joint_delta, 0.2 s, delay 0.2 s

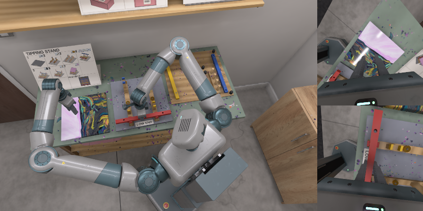R joints 111 12 -102 123 -76 72 44, 413 25 78, -1 0 -100, 89 -46 -1, 23. L joints 114 45 -104 84 106 -95 -32, 659 337 184, 0 0 -100, 94 34 0, 36. Torso joints 606. Base. Camera -43 283 1228, 35 -30 -89, -63 -77 1

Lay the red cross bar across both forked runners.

R495498496500493498502477
